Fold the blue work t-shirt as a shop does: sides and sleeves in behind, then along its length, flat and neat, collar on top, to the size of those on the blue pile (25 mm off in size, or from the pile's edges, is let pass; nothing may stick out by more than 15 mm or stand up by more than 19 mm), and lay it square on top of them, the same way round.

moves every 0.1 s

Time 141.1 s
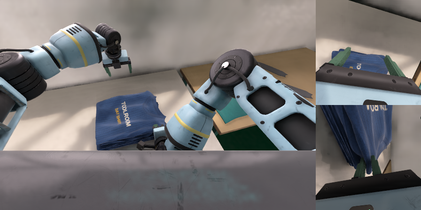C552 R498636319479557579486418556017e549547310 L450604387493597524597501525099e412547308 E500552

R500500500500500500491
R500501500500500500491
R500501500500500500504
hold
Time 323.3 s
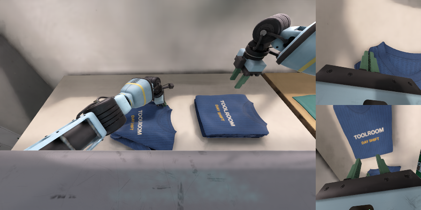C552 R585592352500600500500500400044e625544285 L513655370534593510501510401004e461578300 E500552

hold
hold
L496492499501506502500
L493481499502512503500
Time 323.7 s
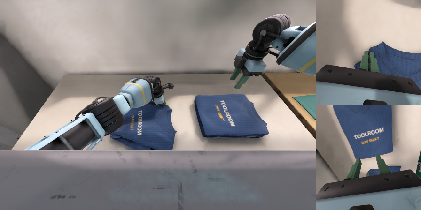C552 R585592351500600500500500400044e624544285 L512654370534594510498511401004e458579301 E500552

L492476498503515503500
L492476497502515504500
L493476497502515504500
L493476498502516503500
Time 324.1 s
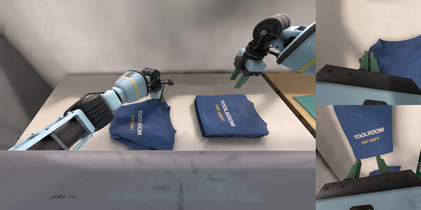C552 R585592351500600500500500400044e625544285 L510644370531595507479514403004e449577303 E500552

L492481499503516503500
L492484499504517503500
L492486499504517503500
L491485499503517502500
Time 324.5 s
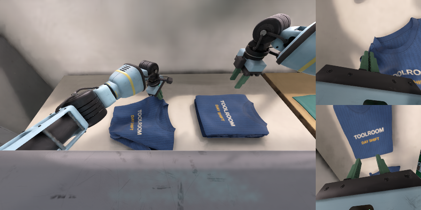C552 R585592351500600500500500400044e625544285 L506636369527596505455517412004e444574305 E500552

L492486499503517502500
L492486499504517503500
L491486499504517503500
L492486499503517502500
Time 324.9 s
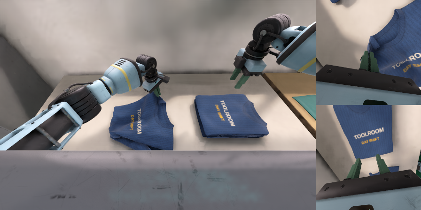C552 R585592351500600500500500400044e625544285 L502629369524597503432520430004e440572306 E500552

L492486499503517502500
L492485499503517503500
L492485499503517503500
L491486499503517502500
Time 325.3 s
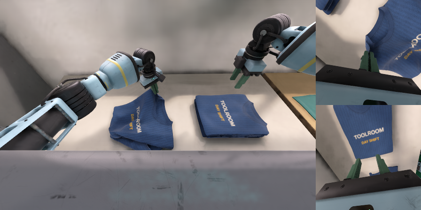C552 R585592352500600500500500400044e625544285 L499623368521598502415519450004e437568308 E500552

L491486499502517502500
L492486499502517502500
L492486499502517502500
L492486499503517502500
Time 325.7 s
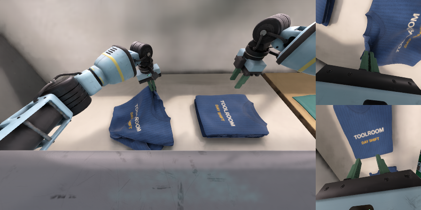C552 R585592351500600500500500400044e625544285 L495618368519598500406518471004e434565309 E500552

L491489499503518502500
L489491499503518502500
L489492499503518502500
L489492499502517502500
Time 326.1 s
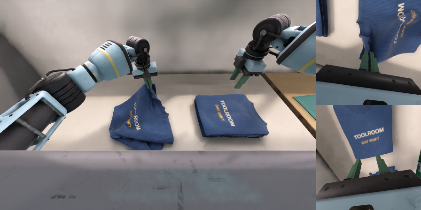C552 R585592351500600500500500400044e625544285 L491613368516599500401516497004e431562309 E500552

L489492499502518502500
L489492500503518501500
L489492500503518501500
L489492499502517502500
